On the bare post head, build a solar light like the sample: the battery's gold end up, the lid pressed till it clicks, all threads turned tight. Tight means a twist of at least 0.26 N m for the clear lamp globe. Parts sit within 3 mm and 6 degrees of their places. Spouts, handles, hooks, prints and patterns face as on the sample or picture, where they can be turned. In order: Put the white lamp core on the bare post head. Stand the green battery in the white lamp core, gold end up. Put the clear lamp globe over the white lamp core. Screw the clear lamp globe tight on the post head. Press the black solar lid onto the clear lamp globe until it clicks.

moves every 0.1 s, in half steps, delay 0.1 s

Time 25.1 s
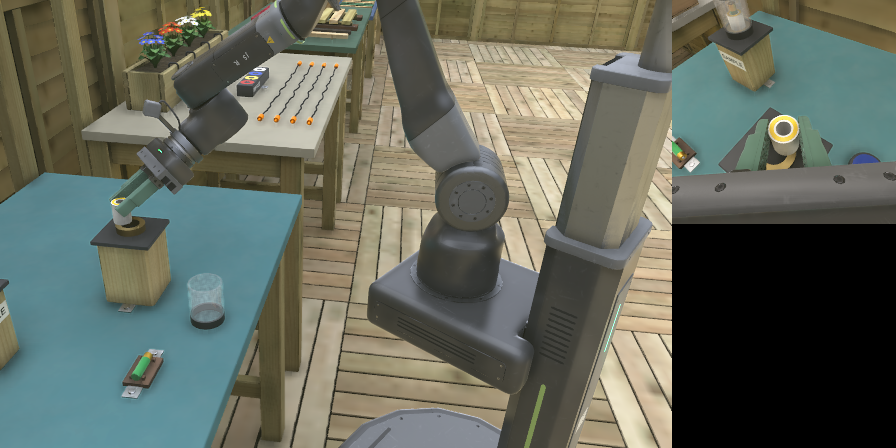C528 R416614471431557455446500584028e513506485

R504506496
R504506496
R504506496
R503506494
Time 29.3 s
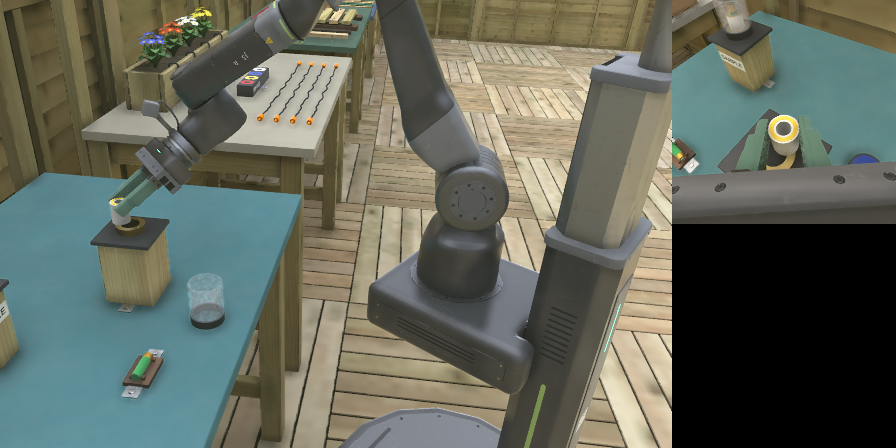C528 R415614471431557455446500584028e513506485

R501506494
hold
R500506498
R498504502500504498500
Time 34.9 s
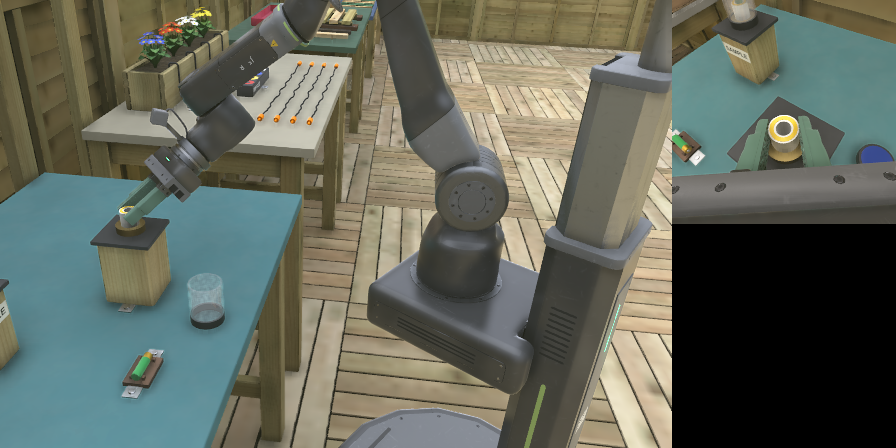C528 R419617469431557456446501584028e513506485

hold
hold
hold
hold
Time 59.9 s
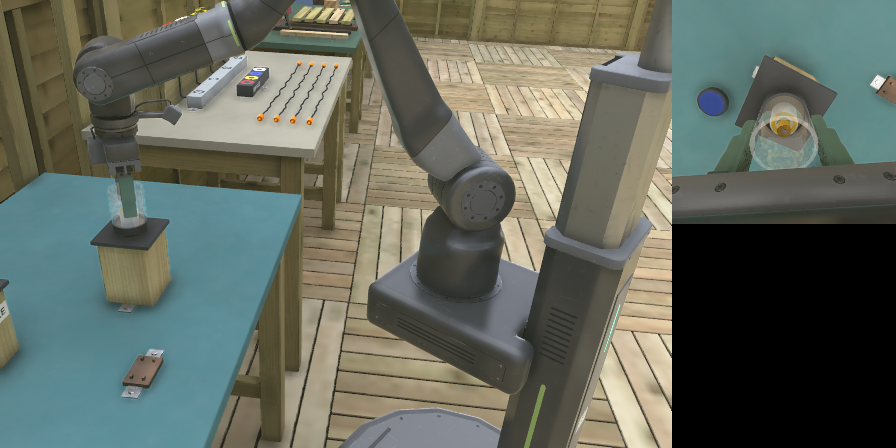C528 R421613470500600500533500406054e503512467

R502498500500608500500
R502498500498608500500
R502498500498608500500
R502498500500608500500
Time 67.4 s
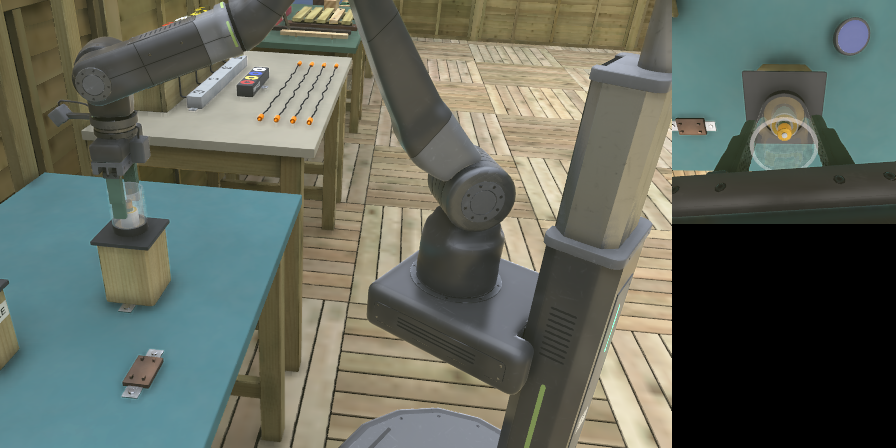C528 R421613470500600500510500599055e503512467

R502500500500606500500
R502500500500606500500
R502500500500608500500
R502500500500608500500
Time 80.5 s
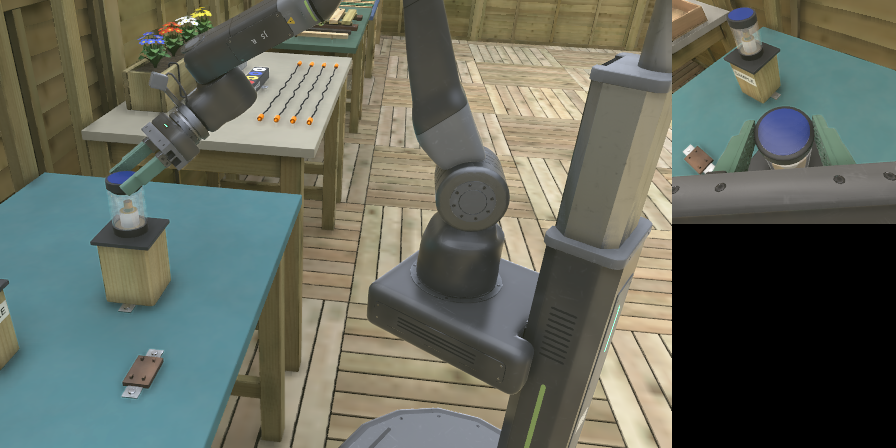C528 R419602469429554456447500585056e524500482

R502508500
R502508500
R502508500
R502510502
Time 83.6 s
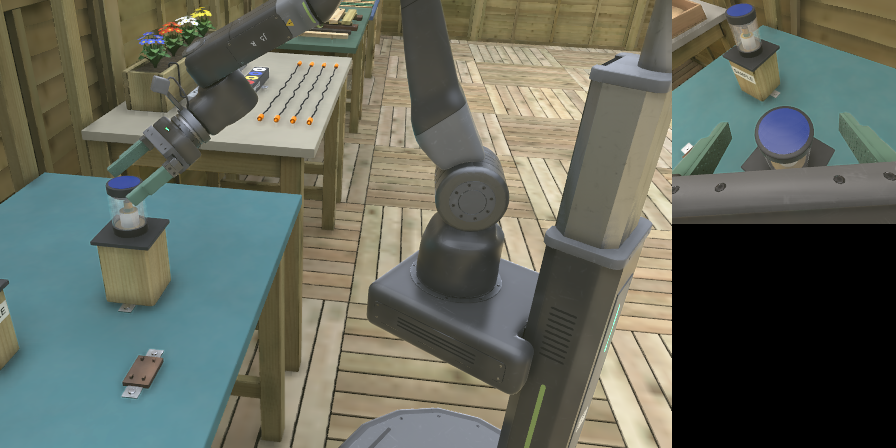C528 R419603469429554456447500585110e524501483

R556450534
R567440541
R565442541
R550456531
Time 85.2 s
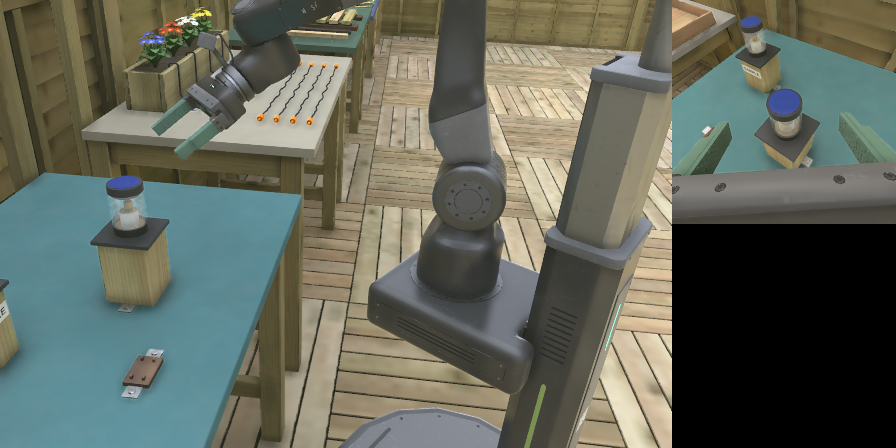C528 R437588480429554456447500585110e546494482

hold
hold
hold
hold
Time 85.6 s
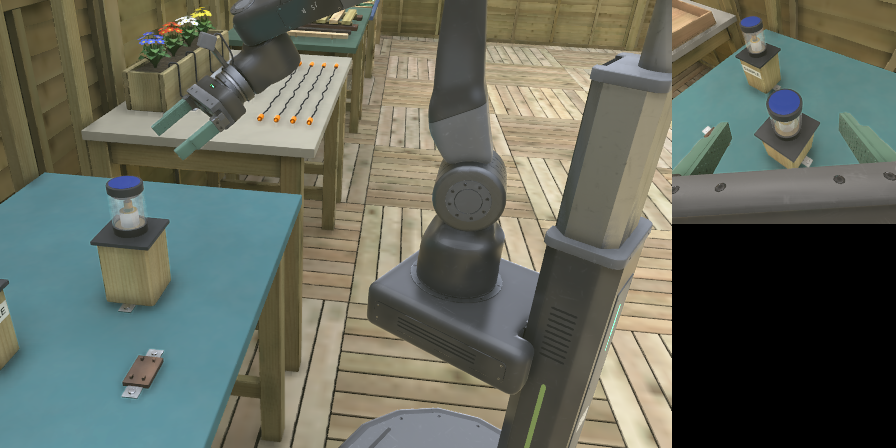C528 R437588480429554456447500585110e546494482

hold
hold
hold
hold
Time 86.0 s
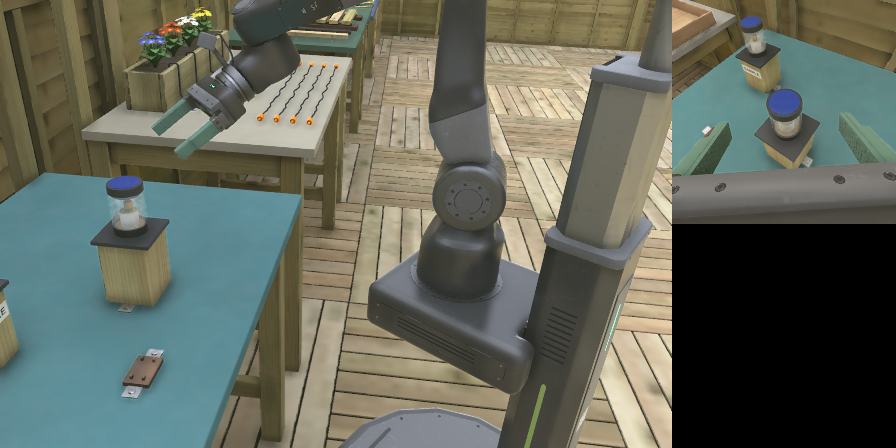C528 R437588480429554456447500585110e546494482

done
